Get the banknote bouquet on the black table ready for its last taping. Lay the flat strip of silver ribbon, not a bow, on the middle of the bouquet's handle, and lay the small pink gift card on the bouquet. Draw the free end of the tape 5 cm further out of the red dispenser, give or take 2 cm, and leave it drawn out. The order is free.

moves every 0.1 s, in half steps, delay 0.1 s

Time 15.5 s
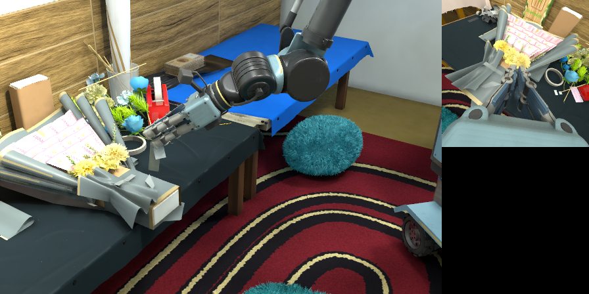C529 R466633504419558508509500600005

R477514433
R480516443
R483518455
R490520463
R493522474
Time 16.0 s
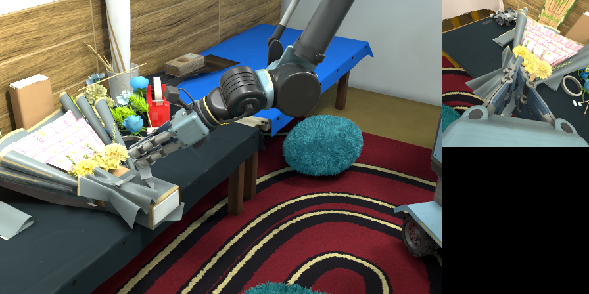C529 R460636488418558503503500600005

R494524485500500500519
R499516494
hold
hold
hold
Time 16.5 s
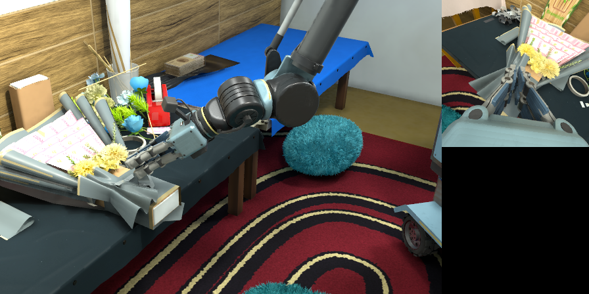C529 R459640485418558502503501600005

hold
hold
hold
R499502498501500502526
hold
